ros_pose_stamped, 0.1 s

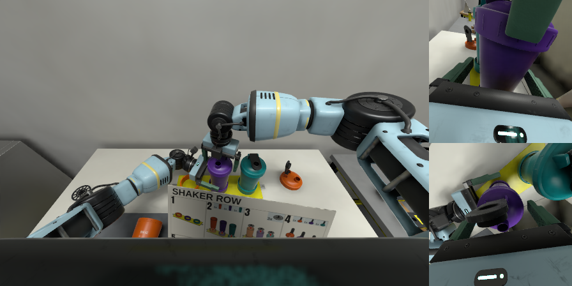R 431 -22 177, -1 0 -100, -40 -92 1, 110. L 429 -27 89, -35 -93 -10, -94 35 0, 110. Base. Camera 101 0 615, 71 0 -71, 0 -100 0
right_pose: {position: {x: 0.4311, y: -0.0218, z: 0.1767}, orientation: {x: 0.979, y: -0.206, z: -0.004, w: 0.003}}
right_gripper: {position: 0.1097}
left_pose: {position: {x: 0.4295, y: -0.0273, z: 0.0887}, orientation: {x: 0.422, y: -0.609, z: 0.383, w: 0.552}}
left_gripper: {position: 0.1100}
base: {forward: 0.0000, left: 0.0000, turn_left: 0.000}

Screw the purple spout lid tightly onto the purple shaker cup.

right_pose: {position: {x: 0.4310, y: -0.0218, z: 0.1683}, orientation: {x: 0.979, y: -0.206, z: -0.003, w: 0.003}}
left_pose: {position: {x: 0.4293, y: -0.0271, z: 0.0886}, orientation: {x: 0.422, y: -0.608, z: 0.384, w: 0.552}}
base: {forward: -0.0001, left: 0.0001, turn_left: 0.000}
